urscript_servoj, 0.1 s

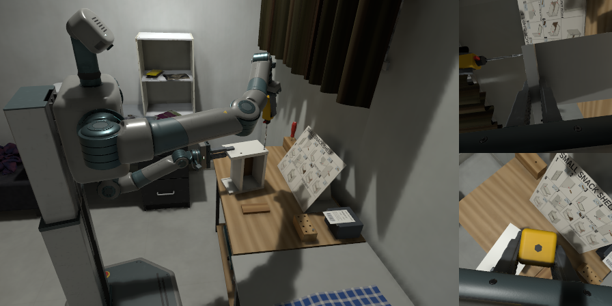R joints 89 -4 -64 58 -117 93 -151, 774 123 424, 34 17 -93, 46 -89 0, 42. L joints -10 -6 -7 122 -17 -23 98, 612 167 217, 100 0 1, 1 0 -100, 16. Torso joints 755. Base. Camera 133 -974 909, 33 80 -50, 93 -36 4
servoj([1.5567, -0.0760, -1.1102, 1.0192, -2.0473, 1.6157, -2.6293]) # right
rq_move(172) # right
servoj([-0.1727, -0.1102, -0.1302, 2.1322, -0.2983, -0.3931, 1.7171]) # left
rq_move(224) # left
set_torso([0.755])
set_base([0.000, 0.000, 0.0000])

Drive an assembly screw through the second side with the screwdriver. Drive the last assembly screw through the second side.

servoj([1.5544, -0.0708, -1.1108, 1.0259, -2.0467, 1.6160, -2.6280]) # right
rq_move(192) # right
servoj([-0.1732, -0.1136, -0.1280, 2.1323, -0.2977, -0.3962, 1.7193]) # left
rq_move(255) # left
set_base([0.000, 0.000, 0.0003])
